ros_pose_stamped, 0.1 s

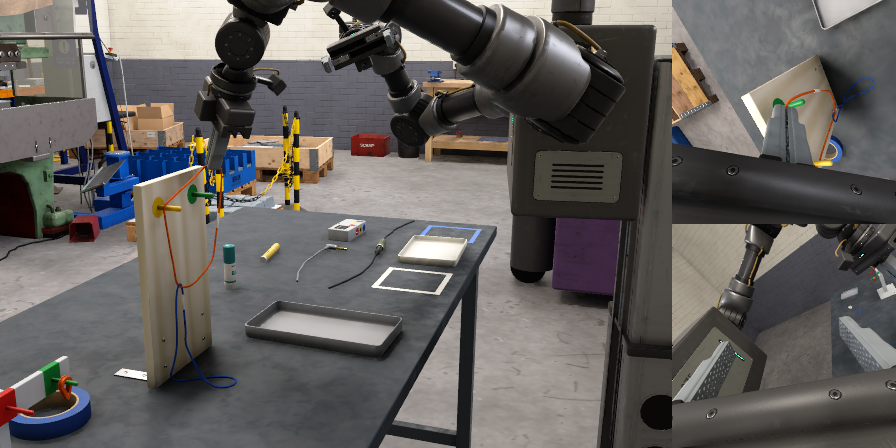R 411 -121 497, -19 98 -10, 91 14 -39, 110. L 597 145 337, 35 -24 -91, -57 71 -41, 1. Camera 170 1249 529, 20 -95 -25, -98 -20 0
right_pose: {position: {x: 0.4106, y: -0.1205, z: 0.4969}, orientation: {x: -0.577, y: -0.468, z: -0.313, w: 0.592}}
right_gripper: {position: 0.1100}
left_pose: {position: {x: 0.5968, y: 0.1450, z: 0.3368}, orientation: {x: -0.338, y: 0.916, z: -0.176, w: 0.125}}
left_gripper: {position: 0.0007}

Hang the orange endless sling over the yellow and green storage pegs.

right_pose: {position: {x: 0.4103, y: -0.1199, z: 0.4972}, orientation: {x: -0.577, y: -0.468, z: -0.313, w: 0.591}}
left_pose: {position: {x: 0.5985, y: 0.1409, z: 0.3296}, orientation: {x: -0.382, y: 0.898, z: -0.174, w: 0.133}}
left_gripper: {position: 0.0000}
